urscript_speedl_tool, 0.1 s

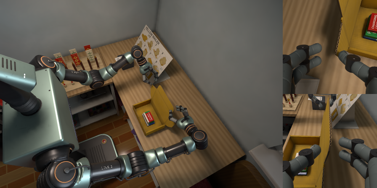R 229 825 371, -32 45 84, 91 -11 40, 28, tips 0 -23 145, 12 22 146, -12 22 147. L 114 873 612, 49 79 -37, -76 18 -62, 26, tips 0 22 146, 12 -21 146, -12 -21 146. Base. Camera 1082, 3 86 50, 100 -4 0

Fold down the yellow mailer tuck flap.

speedl(in_tool([0.033, -0.011, 0.113, 0.00, 0.00, 0.00]), a=5) # right
rq_move(211) # right
set_thumb([0.000, 0.049, -0.001]) # right
set_index([0.000, -0.054, -0.001]) # right
set_middle([0.000, -0.046, -0.001]) # right
speedl(in_tool([-0.006, 0.000, -0.005, 0.00, 0.00, 0.00]), a=5) # left
rq_move(202) # left
set_thumb([0.000, 0.000, 0.000]) # left
set_index([0.000, 0.000, 0.000]) # left
set_middle([0.000, 0.000, 0.000]) # left
set_base([0.000, 0.000, 0.00])
